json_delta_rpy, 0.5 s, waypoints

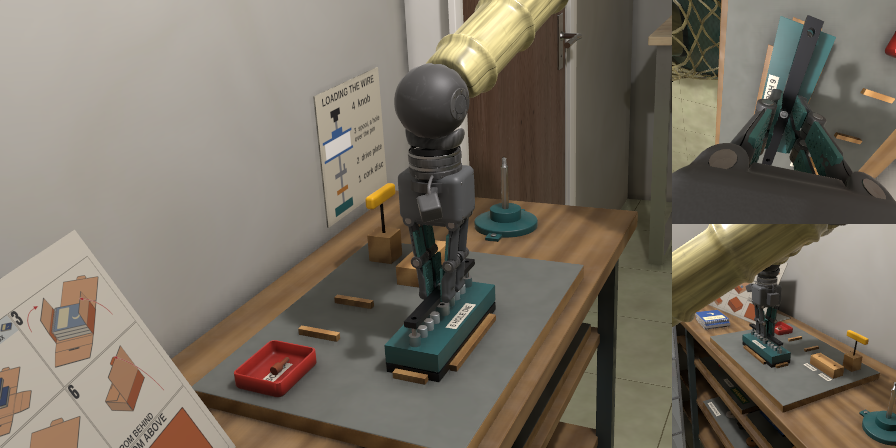R 582 -17 107, 0 0 -100, 100 -1 0, 16. Base. Camera 191 883 568, 48 -80 -36, -87 -48 -10

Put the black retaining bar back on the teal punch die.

{"arm": {"position": {"x": 0.6, "y": -0.2, "z": -8.8}, "rotation": {"roll": 0.0, "pitch": 0.0, "yaw": 0.5}, "grip": 0.00}}
